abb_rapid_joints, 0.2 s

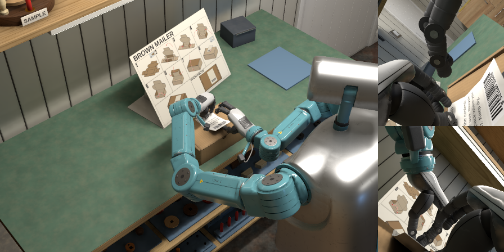R joints 70 16 -97 109 -35 -100 93, 553 -15 905, 82 -5 -58, 57 -3 82, 48, tips 15 15 124, 21 78 125, 4 78 125. L joints 71 15 -54 68 85 -49 -43, 633 -23 876, 18 -33 -93, -28 88 -37, 8, tips 15 -35 124, 21 -58 125, 4 -58 125. Torso joints 227. Base. Camera -419 965 2197, 55 -47 -69, -65 -76 -1
T_ROB_R: MoveAbsJ [69.6,15.6,-96.8,109.4,-35.3,-100.3,93.1], vmax, fine, tool0;
T_ROB_R: g_MoveTo 47.8;
T_ROB_R: Set_thumb [15.5,15.3,124.2];
T_ROB_R: Set_index [21.3,78.0,125.1];
T_ROB_R: Set_middle [3.8,78.3,124.9];
T_ROB_L: MoveAbsJ [70.7,15.5,-54.5,68.0,85.0,-49.5,-42.9], vmax, fine, tool0;
T_ROB_L: g_MoveTo 7.8;
T_ROB_L: Set_thumb [15.1,-35.5,123.9];
T_ROB_L: Set_index [20.9,-58.2,125.2];
T_ROB_L: Set_middle [3.9,-58.5,125.4];
Set_torso [226.7];
Set_base [0.0,0.0,0.0];

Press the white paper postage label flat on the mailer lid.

T_ROB_R: MoveAbsJ [69.9,15.4,-97.9,110.0,-35.2,-101.6,93.5], vmax, fine, tool0;
T_ROB_R: g_MoveTo 48.1;
T_ROB_R: Set_thumb [14.9,14.7,123.5];
T_ROB_R: Set_index [21.7,77.2,124.7];
T_ROB_R: Set_middle [3.7,78.5,124.9];
T_ROB_L: MoveAbsJ [70.0,15.1,-54.6,66.8,85.2,-49.3,-44.2], vmax, fine, tool0;
T_ROB_L: g_MoveTo 22.7;
T_ROB_L: Set_thumb [14.9,-20.7,127.0];
T_ROB_L: Set_index [21.0,-58.2,125.2];
T_ROB_L: Set_middle [3.9,-58.8,125.2];
Set_base [0.0,-0.1,0.0];
